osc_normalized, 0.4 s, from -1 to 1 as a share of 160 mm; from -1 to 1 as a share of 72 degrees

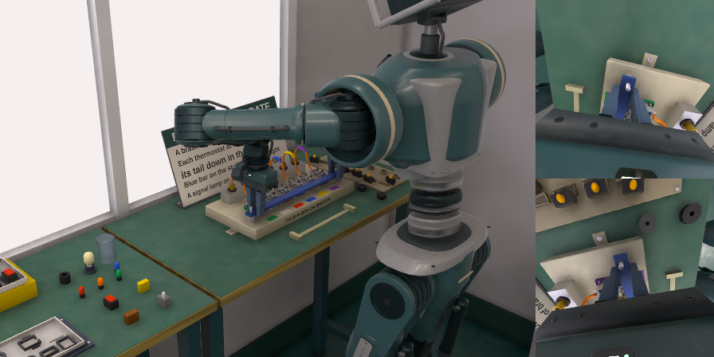R 401 -182 55, 0 0 -100, -100 0 0, 21. L 402 138 54, 0 1 -100, 100 0 0, 21. Base. Camera -692 1211 849, 64 -65 -42, -71 -70 0

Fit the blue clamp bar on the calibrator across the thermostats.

[0.000, 0.000, 0.000, 0.000, 0.000, 0.000, 0.39, 0.000, 0.000, 0.000, 0.004, 0.000, 0.000, 0.37, 0.000, 0.000, 0.000]
